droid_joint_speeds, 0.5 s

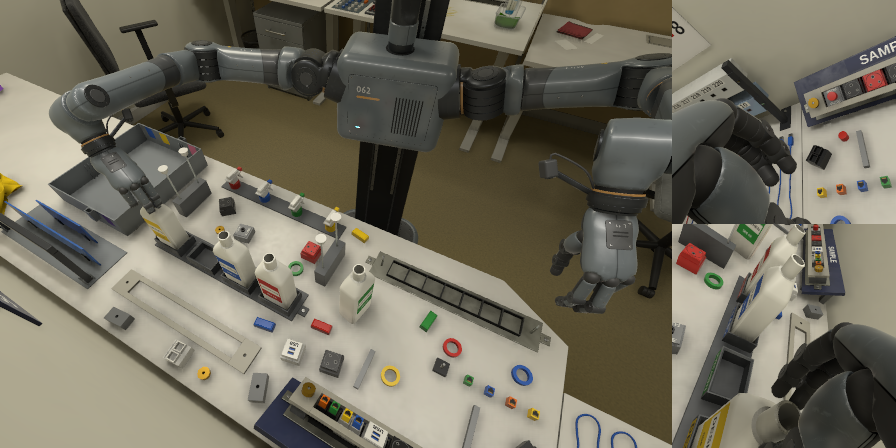R joints 11 91 2 84 122 -84 -62, 493 -511 197, 1 -2 -100, 49 87 -1, 38, tips 16 19 124, 26 74 125, 6 74 125, -13 41 66. L joints 87 104 -71 101 -88 69 -149, 548 357 312, 0 0 -100, -98 -19 0, 38, tips 17 -19 124, 26 -74 125, 6 -74 124, -13 -40 66. Torso joints 575. Base. Camera 883 72 794, -58 -17 -79, -27 96 0

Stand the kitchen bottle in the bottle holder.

[0.23, 0.04, -0.05, 0.05, 0.04, -0.15, 0.10, 0.60, 0.002, 0.000, 0.000, 0.000, 0.000, 0.000, 0.000, 0.000, 0.000, 0.000, 0.000, 0.000, -0.01, 0.00, -0.01, 0.00, 0.00, -0.01, 0.00, 0.60, 0.000, 0.000, 0.000, 0.000, 0.000, 0.000, 0.000, 0.000, 0.000, 0.000, 0.000, 0.000, 0.003, 0.000, 0.000, 0.000]
